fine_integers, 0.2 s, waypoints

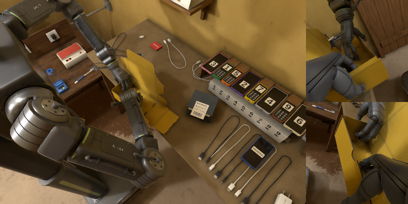R 348 -59 871, -14 -10 -98, 65 74 -17, 81, tips 13 -6 103, 17 89 104, 3 85 104, -11 91 102, -23 88 86. L 371 77 887, -15 -14 -98, -18 98 -12, 18, tips 12 -21 102, 17 -47 101, 3 -55 102, -10 -58 102, -23 -60 92. Base. Camera 167 -533 1668, 29 46 -84, 76 -64 -9
34753,-5893,87137,-10717,-28401,2218,8060,1308,-636,10319,1729,8884,10430,302,8531,10357,-1085,9051,10214,-2348,8800,8564,37120,7706,88702,2616,-29652,1961,1761,1193,-2059,10236,1734,-4694,10143,342,-5467,10250,-1024,-5812,10209,-2310,-6038,9189,0,0,0

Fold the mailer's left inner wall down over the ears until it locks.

34474,-6478,85560,-10358,-27995,2920,8060,1306,-608,10349,1790,8898,10453,973,10630,10099,-1081,9047,10218,-2341,8819,8566,36864,8538,87555,2421,-29245,2899,0,1552,-4721,9306,1719,-4323,9991,340,-5499,10238,-1026,-5792,10211,-2306,-6014,9189,4,-11,-3
